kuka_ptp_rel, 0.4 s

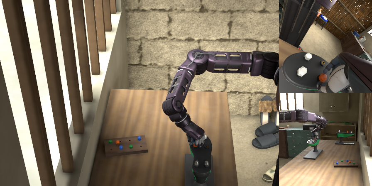R joints 96 42 -109 79 136 -78 -96, 478 -149 167, -1 0 -100, -55 83 1, 13, tips 13 22 104, 12 57 105, 6 36 62, -8 33 55, -18 33 50. Torso joints 674. Base. Camera 1427 904 1451, -44 -68 -59, -83 56 -3

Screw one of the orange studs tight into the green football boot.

PTP_REL {A1 12.94, A2 -13.67, A3 -28.37, A4 -6.84, A5 19.31, A6 -2.71, A7 -28.32}
GRIP(5.0)
SET_thumb({thumb_x 0.2, thumb_y 4.2, thumb_z 0.0})
SET_index({index_x 1.4, index_y -8.0, index_z 0.1})
SET_torso({t1 -2.2})
